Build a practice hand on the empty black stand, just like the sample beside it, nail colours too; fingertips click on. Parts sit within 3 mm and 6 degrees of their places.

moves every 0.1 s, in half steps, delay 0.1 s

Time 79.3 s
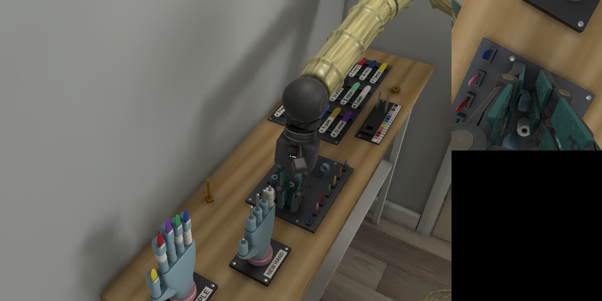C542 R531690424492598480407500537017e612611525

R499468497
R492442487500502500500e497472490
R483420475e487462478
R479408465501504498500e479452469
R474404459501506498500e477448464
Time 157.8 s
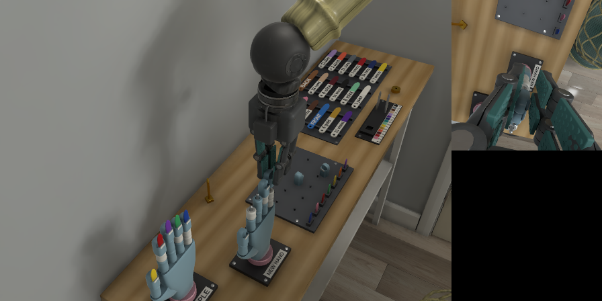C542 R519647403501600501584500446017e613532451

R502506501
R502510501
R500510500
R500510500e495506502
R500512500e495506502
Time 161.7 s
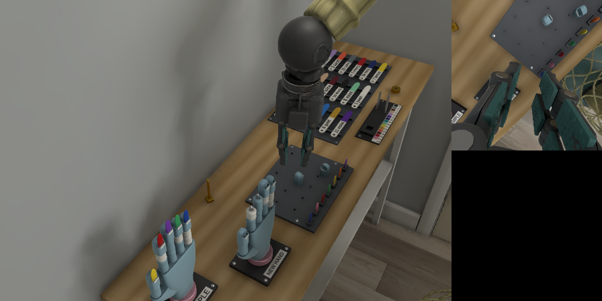C542 R532655422500600501599500490026e621536475

R548566573500448500500e522540582
R548568574500450500500e525542579
R548566573503450499500e526544577
R547564570503450499500e527544573
R539552557500460500500e523536559
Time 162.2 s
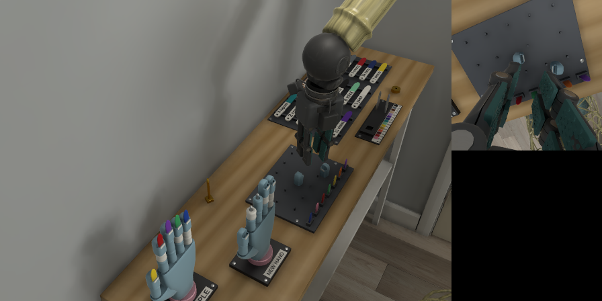C542 R545673443499600501593500538026e627547498

R528538542500472500500e519526541
R515520522502484501500e510514520
Re502504505
hold
hold
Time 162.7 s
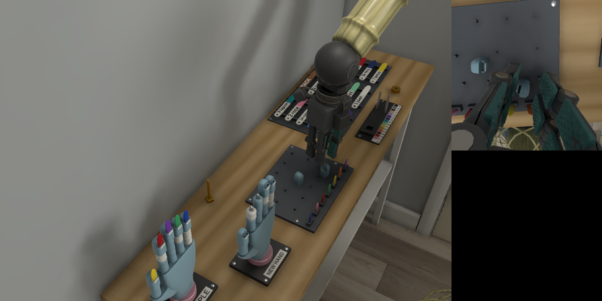C542 R552682453499600501581501558026e632554508

hold
hold
R500512500500496500500
R498526499500492500500
R498532499
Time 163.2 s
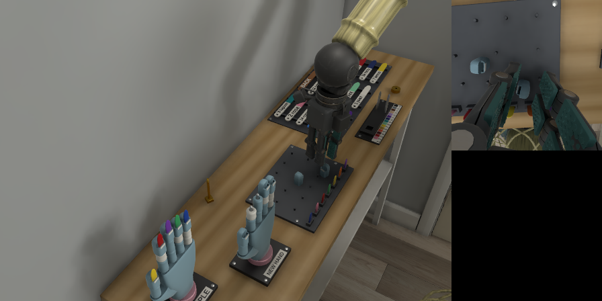C542 R552684452499600501580500560026e631554508

R500530500
R503526499e486516503
R500522500e488516504
R499514502e492508499
hold
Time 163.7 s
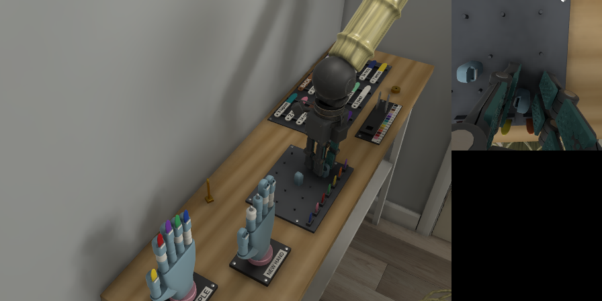C542 R551691453499600501579500561026e627558508

hold
hold
R500500500500500500474
hold
hold
hold
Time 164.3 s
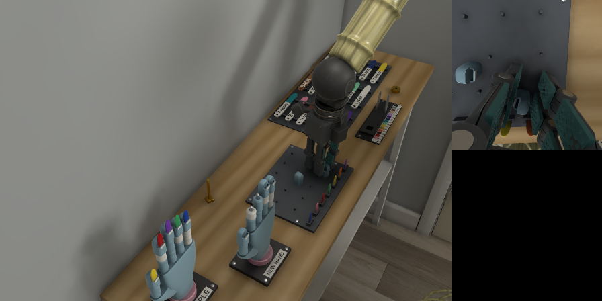C542 R551691453499600501579500561017e627558508

R500498500
R501486498
R498470495500496500500
R485452478500480500500
R471440458500464500500e495500496
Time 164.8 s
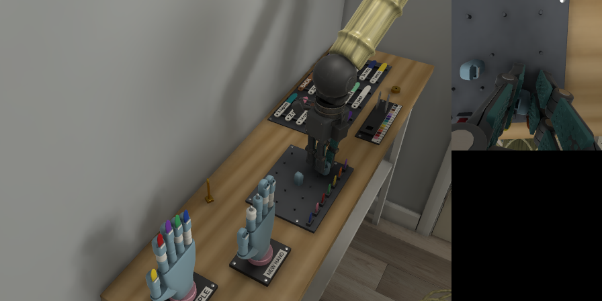C542 R551688452499600501579500562017e628556508

R463436442501454498500e485506495
R459434436500448500500e477506487
R458432434500446500500e473506486
R457432436500446500500e471508485
R457434436500446500500e470508483
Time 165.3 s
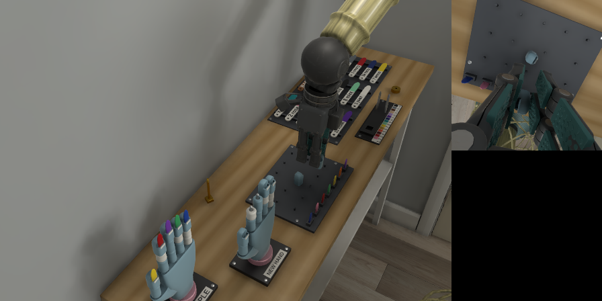C542 R542670437499600501546499589017e624556505

R458434434497446501500e467510480
R456434433497446501500e464510476
R455434435500446500500e461510473
R457434436500446500500e460510471
R456436433499446502500e456512467
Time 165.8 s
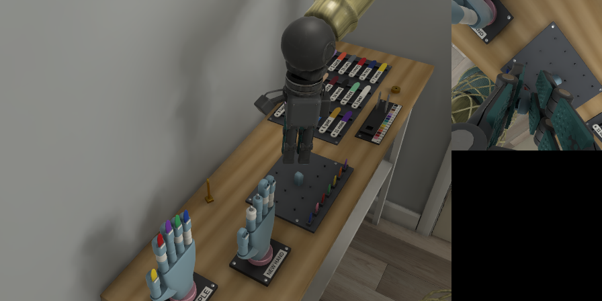C542 R530652420499600500497500600017e615558498

R455448431499444502500e451518464
R453460428499440502500e445524457
R453472428500440500500e442528454
R453480428499440502500e440532453
R452492427499440502500e441534451
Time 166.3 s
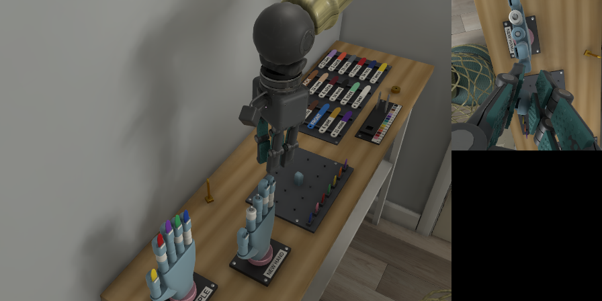C542 R518639401500600499445500584017e601564488

R456504433499446502500e445536451
R470518453499462502500e459532466
R483526475499478502500e476524485
R494520492e489512496
Re498504499
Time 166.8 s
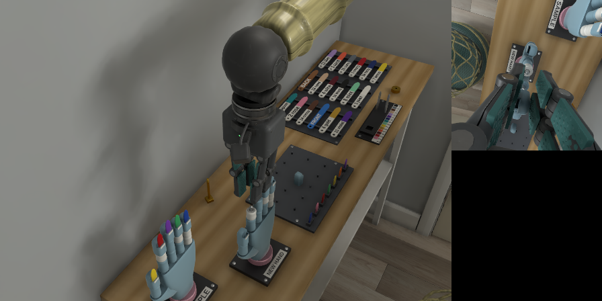C542 R509641386500600499416500555017e589572477

hold
hold
hold
hold
R502502501
R501504503
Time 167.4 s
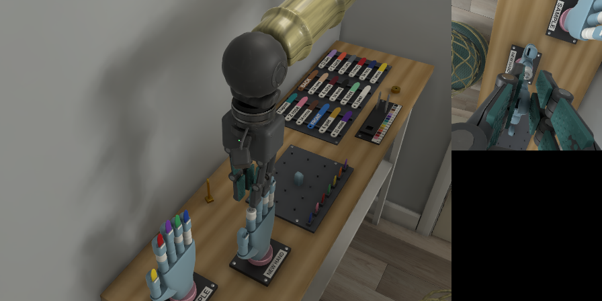C542 R509642386499600498416500554017e588573477

R501508503
R502510501
R500510500
R500512500
R500516500
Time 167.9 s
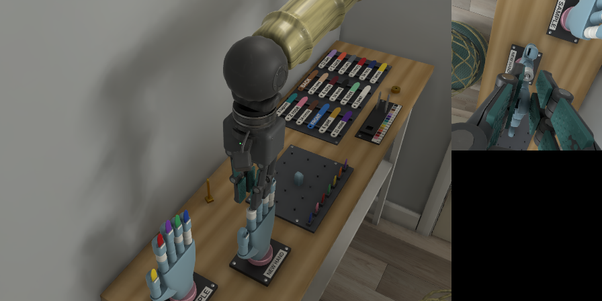C542 R509644386499600498416500554017e588573477

R500518500
R500520500
R499524502
R499526502e494516506
R499524502e494516506
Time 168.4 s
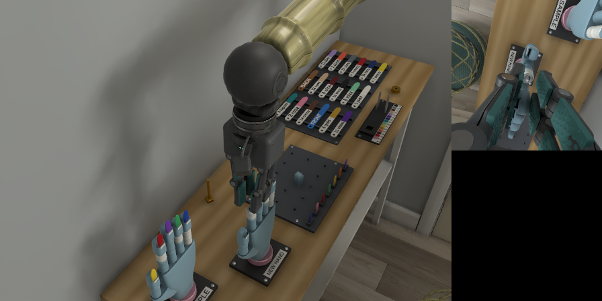C542 R509646386499600499416500554017e588573477

R500530500e494516506
R499534502
R497502501500500500500
hold
R500502500
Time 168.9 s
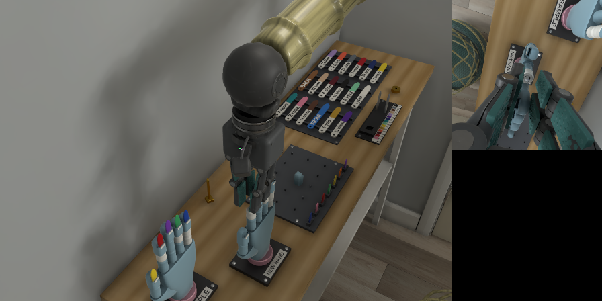C542 R509646386499600499416500554017e588573477

hold
hold
hold
R500500500
hold
hold
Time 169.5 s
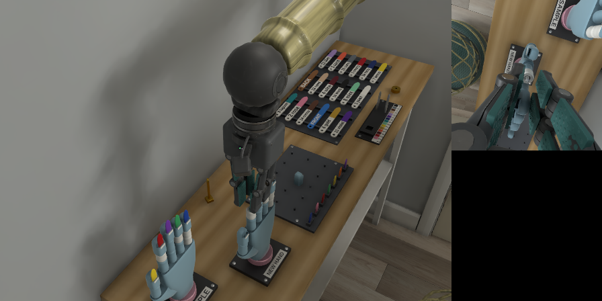C542 R509646386499600499416500554017e588573477

hold
R500500500500500500510
R500500500500500500509
hold
hold
R500496500
